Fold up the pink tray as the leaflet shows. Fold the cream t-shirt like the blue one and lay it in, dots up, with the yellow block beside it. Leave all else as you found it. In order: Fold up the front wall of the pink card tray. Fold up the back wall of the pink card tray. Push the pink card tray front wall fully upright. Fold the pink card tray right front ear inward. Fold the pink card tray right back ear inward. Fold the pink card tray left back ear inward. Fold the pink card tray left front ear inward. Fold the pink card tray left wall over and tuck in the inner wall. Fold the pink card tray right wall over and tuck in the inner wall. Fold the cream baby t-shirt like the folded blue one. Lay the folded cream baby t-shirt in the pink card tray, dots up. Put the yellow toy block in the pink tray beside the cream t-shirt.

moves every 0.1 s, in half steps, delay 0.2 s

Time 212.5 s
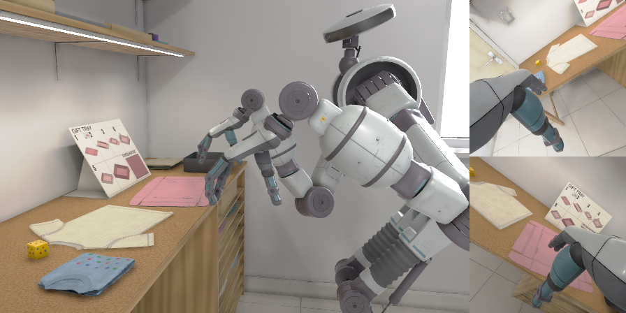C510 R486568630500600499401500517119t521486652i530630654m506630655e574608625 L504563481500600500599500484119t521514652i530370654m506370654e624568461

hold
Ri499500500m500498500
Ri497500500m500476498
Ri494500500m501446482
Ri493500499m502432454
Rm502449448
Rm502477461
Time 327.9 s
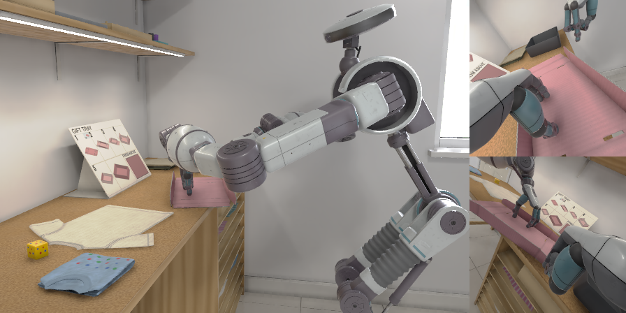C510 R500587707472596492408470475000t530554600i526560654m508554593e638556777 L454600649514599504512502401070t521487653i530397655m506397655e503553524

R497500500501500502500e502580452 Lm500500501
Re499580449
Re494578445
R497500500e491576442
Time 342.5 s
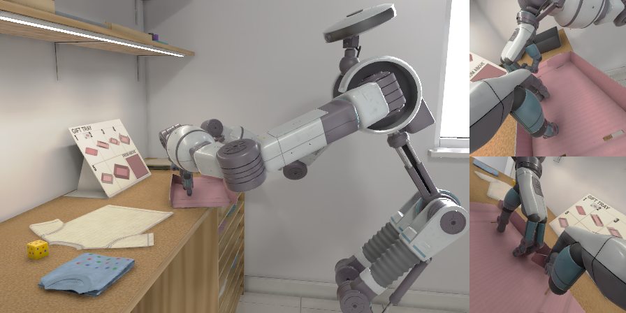C510 R444594679483598489418480447000t530554600i526558653m508554593e571593733 L454600649514599503512502401070t521487653i530397655m506396654e503553524

Lm500500502
hold
hold
hold
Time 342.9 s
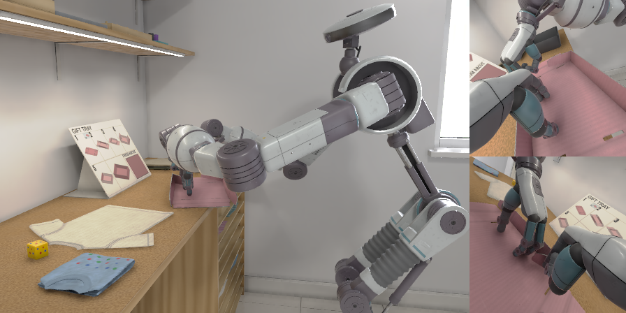C510 R444594679483598489418480447000t530554600i526560654m508554593e571593733 L454600649514599503512502401070t521487653i530397655m506396654e503553524

Ri499500500
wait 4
Ri500499500 Lm501500502
hold
hold
hold
Ri500499500
hold
Lm500499501
Ri500499500
hold
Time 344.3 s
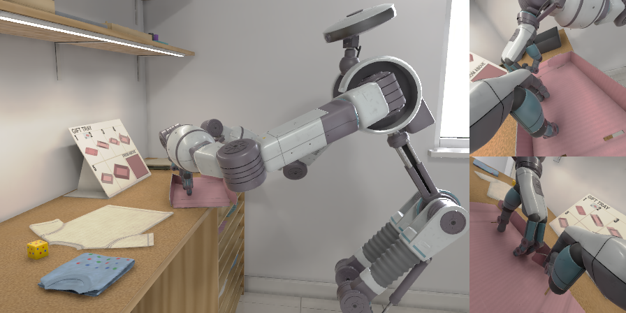C510 R444594679483598489418480447000t530555600i526560654m508554593e571593733 L453600649514599504512502401070t521487653i530397655m506397655e503553524

Lm499499501
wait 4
Lm500499500
hold
hold
Lm500500501
hold
hold
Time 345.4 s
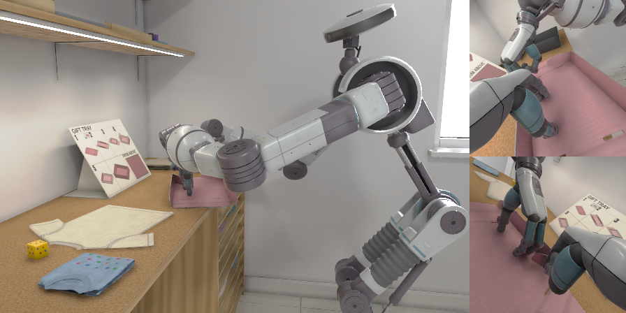C510 R444594679483598489418480447000t530555600i526559653m508554593e571593733 L454600649514599503512502401070t521487653i530397655m506396654e503553524

hold
Lm500500502
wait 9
Lm501500502
hold
Lm501500501
hold
hold
hold
Lm500500501
hold
hold
Lm499500501
hold
hold
hold
Lm500499501
R500496503 L502506496
R504484507 L502488490
R507472512 L503468487
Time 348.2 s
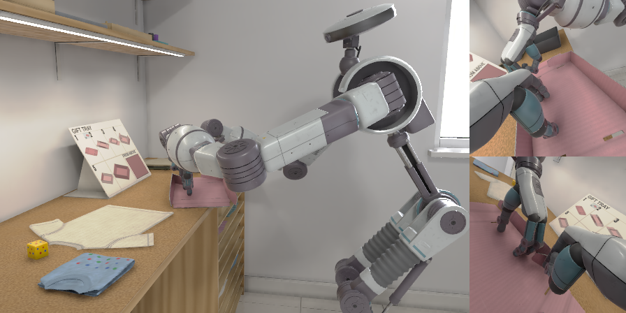C510 R444594679483598489418480447000t530555600i526559653m508554593e571593733 L454600649514599504512502401070t521487653i530397655m505397654e503553524

R513466513 L501452489m500501500
R520470509500498500500 L504450489m500501499
R527478501498492501500 L503452487
R531492493497486503500 L496462483500500500500t500497500i500503500m500504499
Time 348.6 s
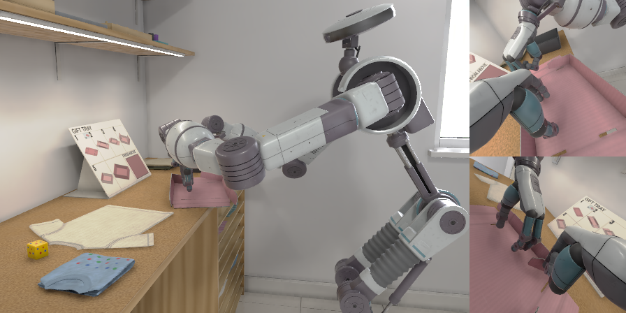C510 R446588681483598490418480447000t530555600i526559653m508554593e572591736 L454593646515599502512500401070t521487653i530397655m505396655e502549522

R533502486497482503500 L490480472504498502500t500495500i500505500m500505500
R534510482497480503500 L483494460507496505500m500505500e515496459
R535512479497480503500 L478498451511494507500t500496500i500505500m500505500e523502450
R535514476497480503500 L474498443513494510500t500496500i500505500m500505500e530506445
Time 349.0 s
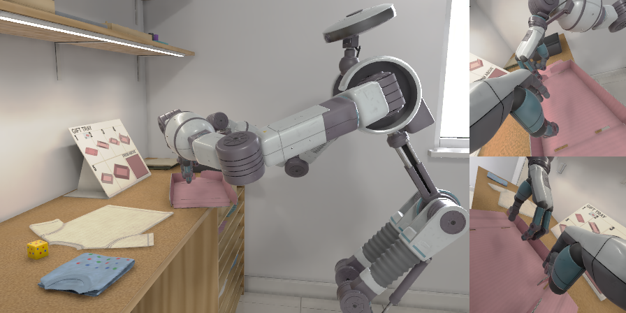C510 R451587680482598487423478440000t530555600i526559653m508554593e575591738 L453587643514599503513501401066t522485653i530399655m506399654e503547519

R534514475497480503500 L473500439513494510500t500496500i500505500m500505500e534510441
R532518473496480501500 L471498436513494510500t500496500i500506500m500505500e536508442
R531522469496480501500 L472500438515492509500t500496500i500506500m500505500e538508443
R527522467494480502500 L469498437515492509500t500496500i500506500m500505500
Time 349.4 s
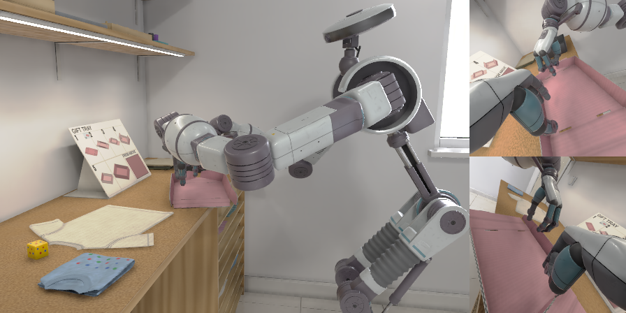C510 R459589675482597483433475430000t530555600i526559653m508554593e579593739 L448586632507599512516510402055t522480653i530405655m506405654e509548508

R525524464496480501500 L472502438513494510500t500496500i500506500m500505500
R519524464496482501500 L470502439513494510500t500496500i500506500m500505500
R515522467498486501500 L474510446513492510500t500496500i500506500m500505500
R511520475498492501500 L474520456511494507500t500495500i500506500m500505500
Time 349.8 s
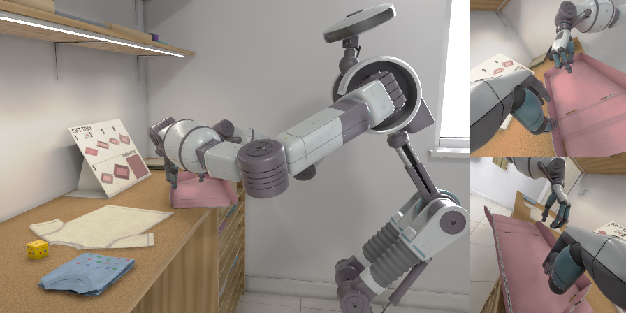C510 R465594668484596477444472422000t530555600i526559653m508554593e583596738 L442586619499598522520521404044t522476653i530413655m506411654e517550497

R505516488 L479530471t499495500i500506500m500505500
R500516497 L483540486501500502500t499495500i500506500m500505500
R498518501 L488544495t500495500i500506500m500505500e504514505
R498516501 L492534499t500495500i500506500m500505500e501508504
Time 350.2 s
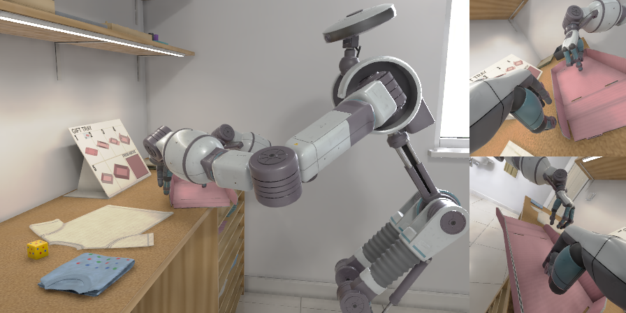C510 R467598663484596475450470419000t530555600i526559653m508554593e584598736 L437589609494596529522529407032t522471653i530420655m506417654e523553491

L494518499t500495500i500506500m500505500
Lt500495500i500506500m500505500
Lt500494500i500506500m500505500
L500500500t500494500i500507500m500505500
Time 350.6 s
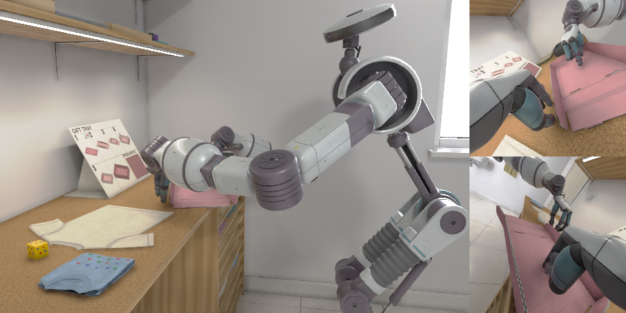C510 R467599663484595475450470419000t530555600i526559653m508554593e584598736 L435596609493596529522530407020t521465653i530427655m506424655e523555492

Lt500494500m500505500
Ri500499500 Lt500494500m500505500
Lt500494500m500505500
Ri500501500 L510502497t500494500m500505500
